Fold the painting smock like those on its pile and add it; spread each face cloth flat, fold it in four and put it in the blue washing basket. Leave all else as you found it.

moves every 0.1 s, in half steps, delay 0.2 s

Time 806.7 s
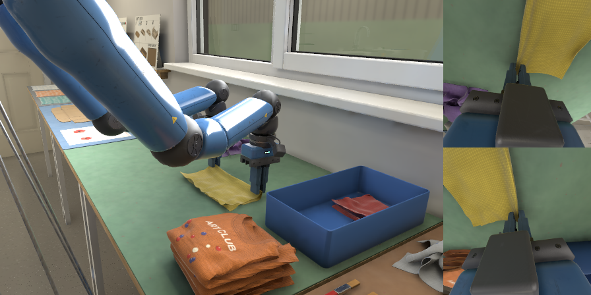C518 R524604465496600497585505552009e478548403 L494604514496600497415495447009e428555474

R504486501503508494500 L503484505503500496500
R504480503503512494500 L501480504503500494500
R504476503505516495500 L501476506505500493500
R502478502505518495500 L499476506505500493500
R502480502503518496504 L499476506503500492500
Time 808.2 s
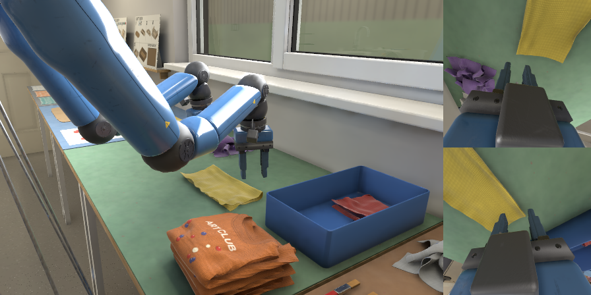C518 R521594470505600504600495505046e474551403 L489590519514599508416516448028e419560472

R476500512502530500500 L473492504505500495500
R476502511502530500504 L471494504503500494500
R474502512502532502500 L469498501503500496500
R470504514502534502504 L468500499503500496500
R470506514502536502500 L464500497503500496500
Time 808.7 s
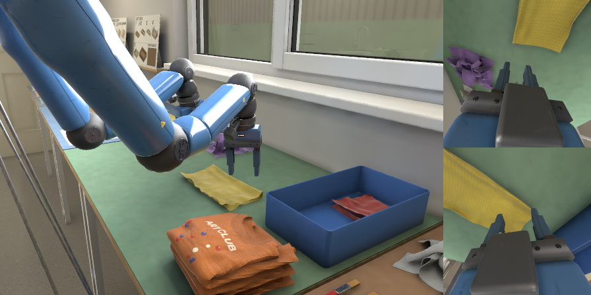C518 R514594473506600504597495475059e471551404 L481587521519597511417522449031e412563469

R470508512502534502504 L460500496503500496500
R470508512502534502500 L457500493503500496500
R470508512502532502505 L455500491503500496500
R474508510500530502500 L455500491503500496500
R476510511500528502500 L457498491503500496500
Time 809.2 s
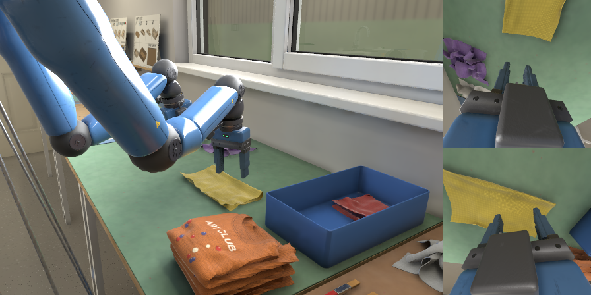C518 R506596477505600503583498445067e467552405 L471587520523596514418527449031e404566464

R480510511502526502500 L465498491
R485512508501524504500 L471500493500500498500
R485514506499524504500 L479500495
R487514508497522504500 L486500496
R489516506497518504500 L492500499502500500500
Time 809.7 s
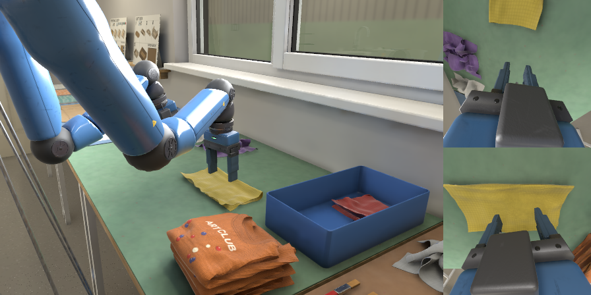C518 R500599480503600503566500425072e465551406 L460587517526595515419530450031e395568458

R491516505499512504500
R493518503500508502500 L500500500500500500500
R496518501500504502500
R498516500
R500512502
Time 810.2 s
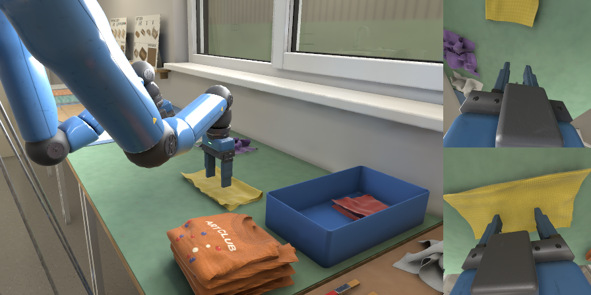C518 R497604481500600501553500415072e465550408 L458587517526595516419531450031e394568457

R500506502500502500500
R500500500
R500498498500500500500
hold
R500500500
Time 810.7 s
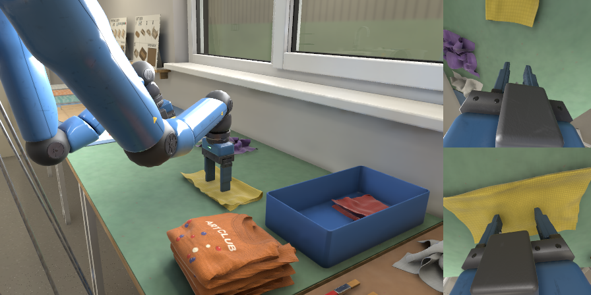C518 R497607482500600501552501415072e465550408 L458587517526595516419531450031e394568457

R500502500
R500504500
R500504500
R500502500500500500492
hold
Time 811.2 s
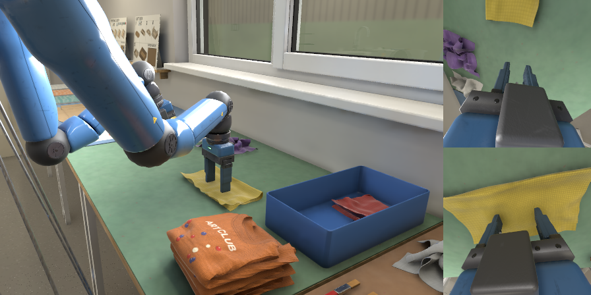C518 R497607481500600500552501415072e465550408 L458587517526595516419531450031e394568457

R500502500
R500506500
R498508500
R498508500
hold
hold
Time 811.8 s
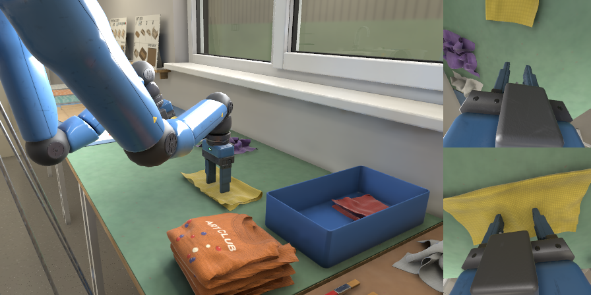C518 R497608482500600500552501415064e465550408 L458587517526595516419531450031e394568457

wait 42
R498510500500500500490
R498508500500500500490
R498508500500500502490
hold
hold
R500508498
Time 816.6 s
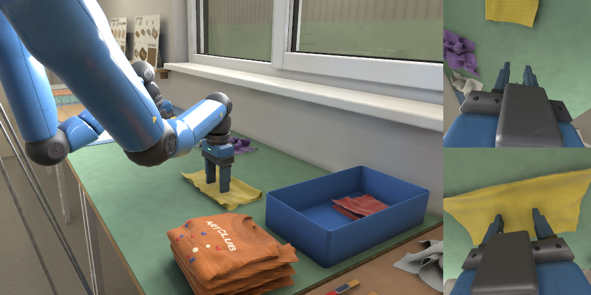C518 R497608482500600500552500415064e465550408 L458587517526595516419531450031e394568457

R500508498500500500493
R500506498
R498506498
hold
R498508498500500500491
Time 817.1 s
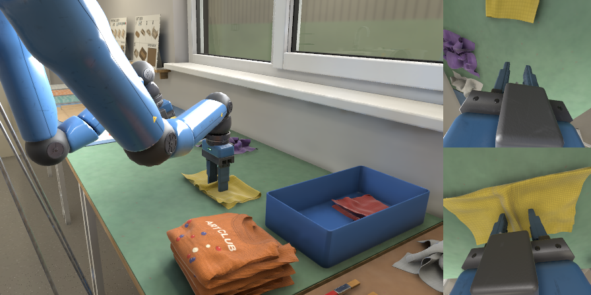C518 R497608482500600500552500415047e465550408 L458587517526595516419531450031e394568457

R498506498
hold
hold
R498508498500500502492
hold
R500506498
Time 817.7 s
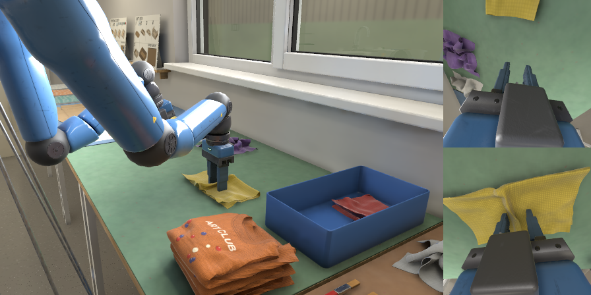C518 R497608482500600501552500415038e465550408 L458587517526595516419531450031e394568457

hold
R498506498500500500492
hold
hold
hold
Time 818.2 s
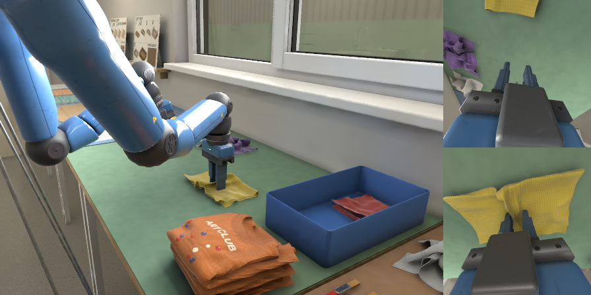C518 R497608482500600501552501415023e465550408 L458587517526595516419531450031e394568457

R498508500500500500492
hold
hold
hold
R500508498500500502494
hold
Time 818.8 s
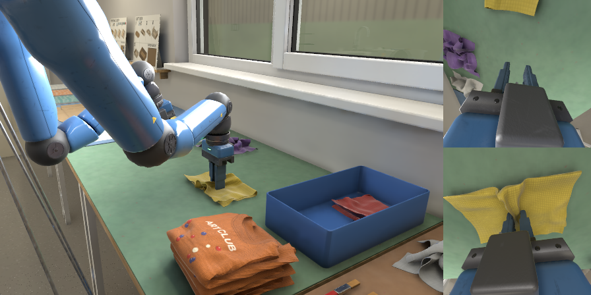C518 R497608482500600501552501415015e465550408 L458587517526595516419531450031e394568457

R498510498500500500495
R498508498500500500495
hold
hold
hold
hold
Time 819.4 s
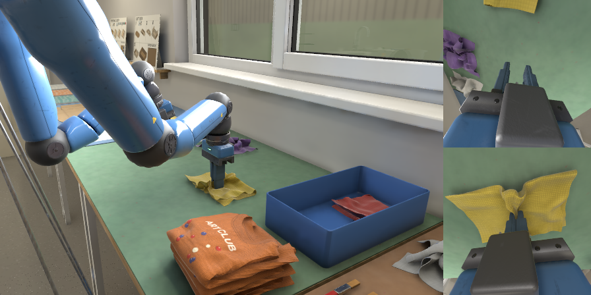C518 R497608482500600501552501415005e465550408 L458587517526595516419531450031e394568457

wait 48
R500500500
R500498498498500500500
R500488498498500498500
R498478498501500496500
R500472500
R500470500501498496500
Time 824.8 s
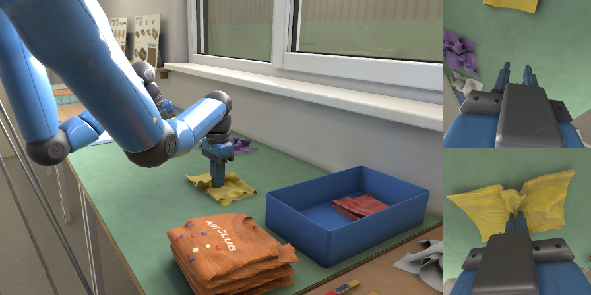C518 R497606482501600500552500415005e465550408 L458587517526595516419531450031e394568457

R502470500503498494500
R502470500503500494500
R502468500503500494500
R502466500505500493500
R504468501505500491500
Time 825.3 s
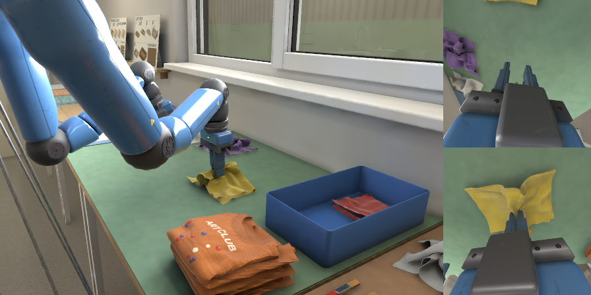C518 R497598482505600503553499415005e464551407 L458587517526595516419531450031e394568457

R506468501505500491500
R506468501505500493500
R508468499503500492500
R510468500503500492500
R512466500505500493500
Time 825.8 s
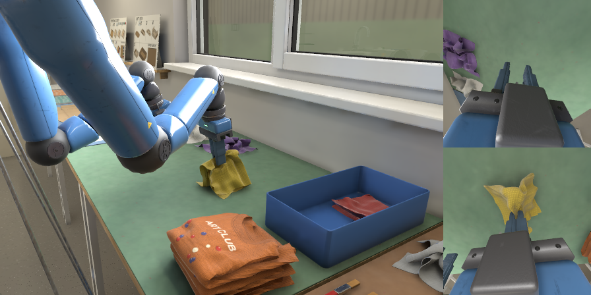C518 R499589482513599508553500415005e462552406 L458587517526595516419531450031e394568457

R514468498505500493500
R515472496503500494500
R515478496503500496500
R517484496
R522490491500500498500
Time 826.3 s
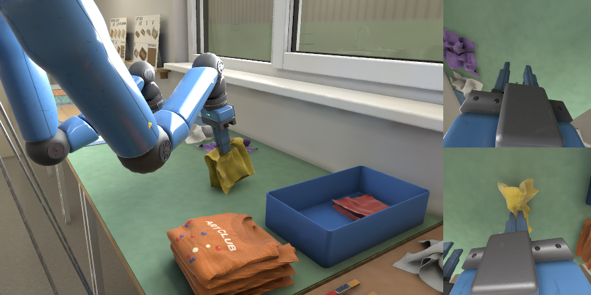C518 R502581481519598511553500415005e463552406 L458587517526595516419531450031e394568457

R526494488
R533496483
R538496477500500502500
R540496474
R541496470502500502500
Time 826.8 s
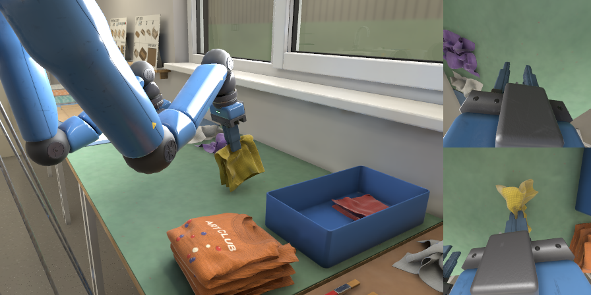C518 R510578478520597512553500415005e465552405 L458587517526595516419531450031e394568457

R539498468
R539500468
R540502466500500502500
R538504461501500504500
R539506457
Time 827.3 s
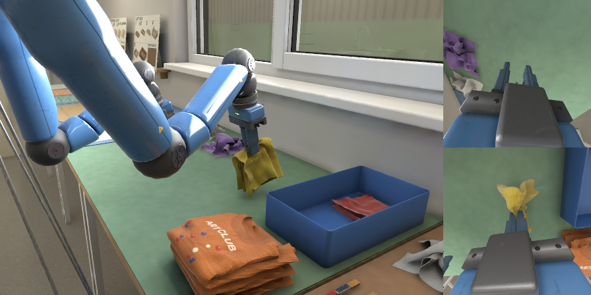C518 R521578470518597513553501415005e470553401 L458587517526595516419531450031e394568457

R539506459502500502500
R529506468502500502500
R520504477502500502500
R510502487
hold
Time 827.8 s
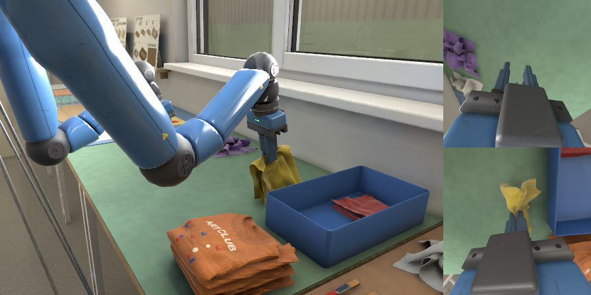C518 R531579459515598514553504415005e474554395 L458587517526595516419531450031e394568457

hold
hold
hold
hold
hold
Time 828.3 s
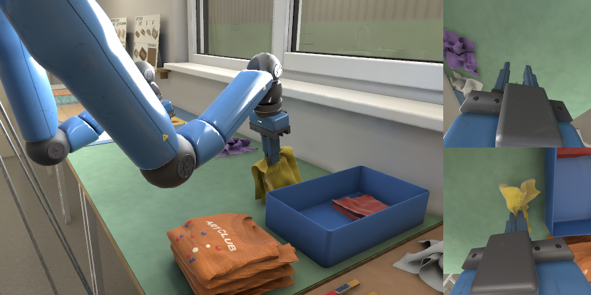C518 R532580458515598515553505415005e475555394 L458587517526595516419531450031e394568457

hold
hold
hold
hold
R503500494502500502500
R508502487504500503500
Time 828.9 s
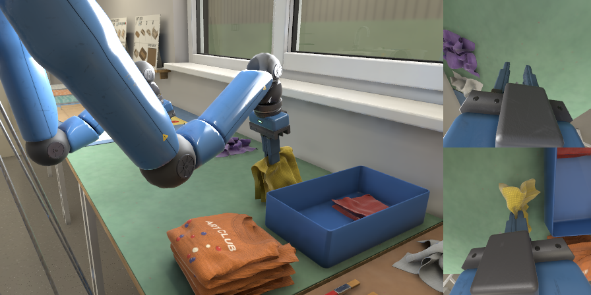C518 R532580458515598515553505415005e475555394 L458587517526595516419531450031e394568457

R514504478504500503500
R516504472505498505500
R519504470505498505500
R519504469505500505500
R519504470505500505500
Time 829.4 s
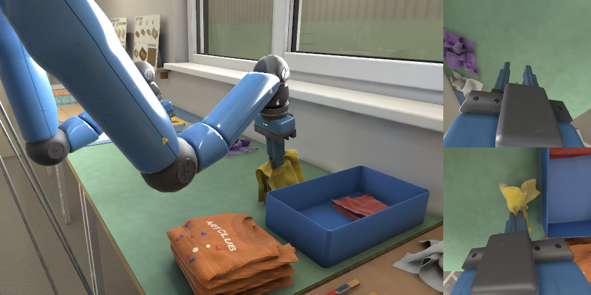C518 R534580455513598517553508416005e476556391 L458587517526595516419531450031e394568457

R518504472503500505500
R516502472503500505500
R516502472504500503500
R516502472504500503500
R519502470502500502500
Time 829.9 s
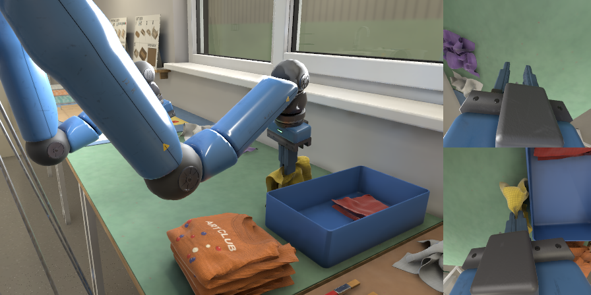C518 R539582446508597522553515416005e478557387 L458587517526595516419531450031e394568457

R519502470501498504500
R516502472
R516502472502500502500
R516502472504500503500
R516502472502500502500
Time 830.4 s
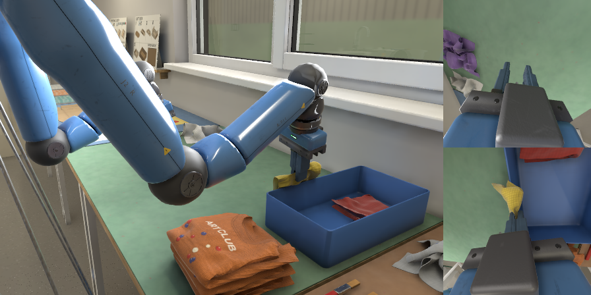C518 R544582439505597524553518417005e481557383 L458587517526595516419531450031e394568457

R517504470500500502500
R519510470499500504500
R519514470497500504500
R516516476497500504500
R511514479497500504500
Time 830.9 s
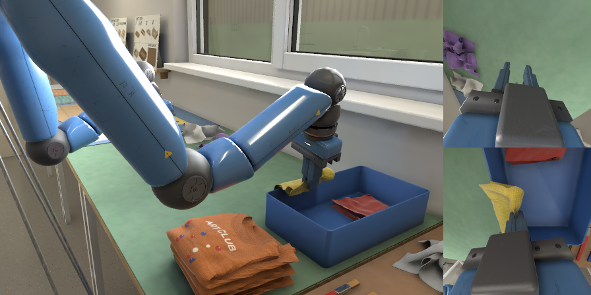C518 R549584430502597525553521418005e483557379 L458587517526595516419531450031e394568457

R506508489
hold
hold
hold
hold
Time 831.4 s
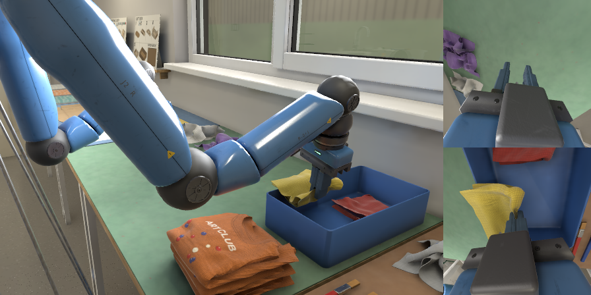C518 R552587426499597524552520417005e485556378 L458587517526595516419531450031e394568457

hold
R503506494500500502500
R506516489499498504500
R508522485497498506500
R511526483497500508500
R510524485497500506500
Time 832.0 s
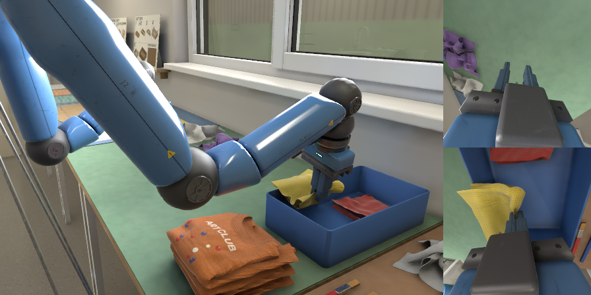C518 R552589425498597523553521418005e485556378 L458587517526595516419531450031e394568457

R508522487495500503500
R506520487495500503500
R506518489495498503500
R508518489
R508516487498500502500
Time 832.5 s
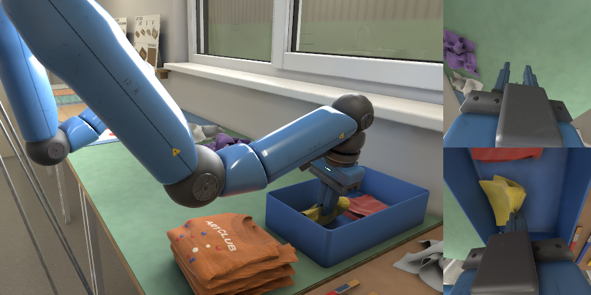C518 R555595421493598520552520417005e488555377 L458587517526595516419531450031e394568457

R506514487496500501500
R508512487
R508510489496500499500
R508508489
R506508489496500499500
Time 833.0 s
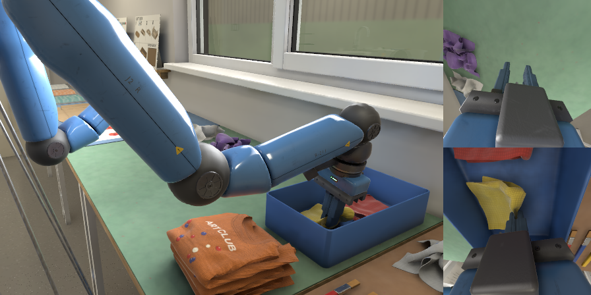C518 R557600418491598516552519417005e489554377 L458587517526595516419531450031e394568457

R508508487
R508506487496500497500
R508506485494500497500
R506504489496500497500
R505502491498500498500
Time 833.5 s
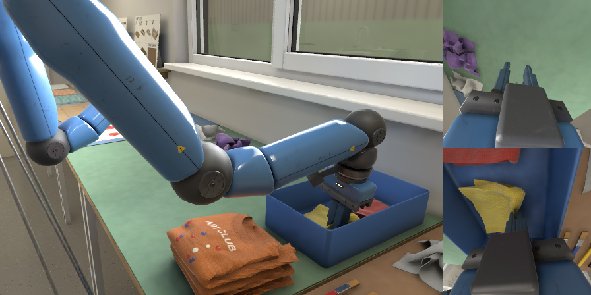C518 R559602414492599513552515416005e490553377 L458587517526595516419531450031e394568457

R503502494498500498500
hold
hold
hold
R500498500500500500504
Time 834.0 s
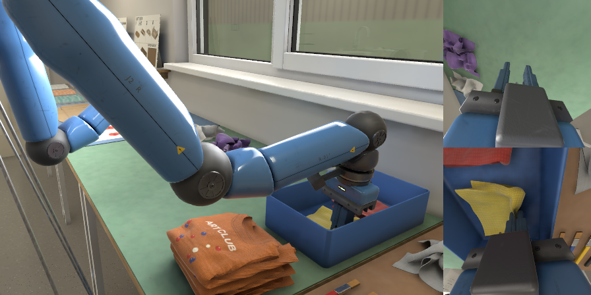C518 R560603412494599511553512416005e490553376 L458587517526595516419531450031e394568457

R500498500500500500510
R500498498
R500498498500500502513
R500498498
R500498498
R500498498
R501498496498502498500
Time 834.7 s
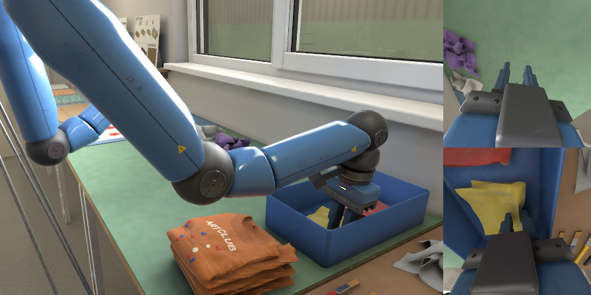C518 R561603412493599510552513416023e491553376 L458587517526595516419531450031e394568457

R503496496
R500494498498500500500
R502494498
R502494498
R500492498498500498500
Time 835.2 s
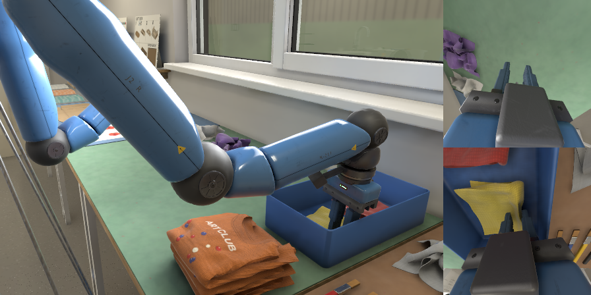C518 R561602411494599509552511415023e491553376 L458587517526595516419531450031e394568457

R498488498
R498486500499500496500
R500484502501500496500
R498482502501500494500
R498480502501500494500
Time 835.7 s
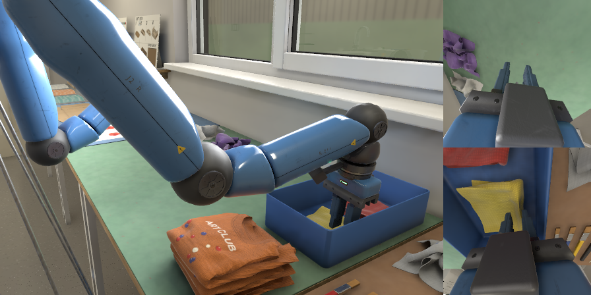C518 R561599411496600508552509415023e490553376 L458587517526595516419531450031e394568457

R497480504501500494500
R497478504501500494503
R497476504501500492500
R495474505503500490500
R493470507504502488500
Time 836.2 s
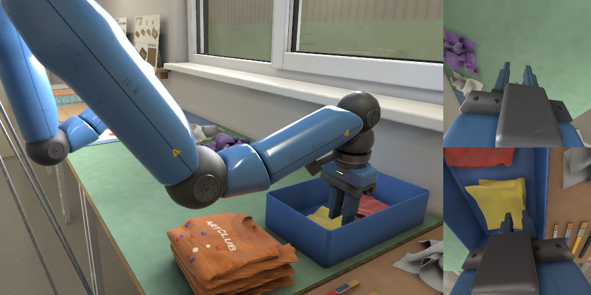C518 R561594412502600509553507415023e488555376 L458587517526595516419531450031e394568457

R491466509504502488500
R490466511504500488500
R490470511506500489500
R493478509503500490500
R495486505503500494500
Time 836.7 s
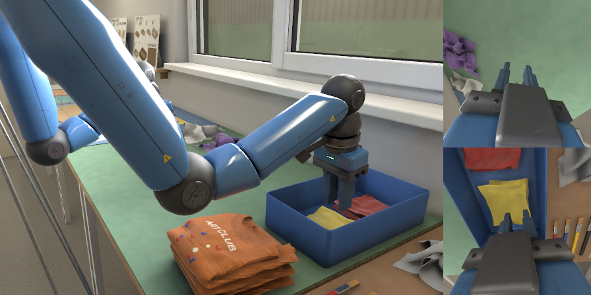C518 R559586414512598513553504415026e484557376 L458587517526595516419531450031e394568457

R498492502
R500498500500500500500
hold
hold
hold
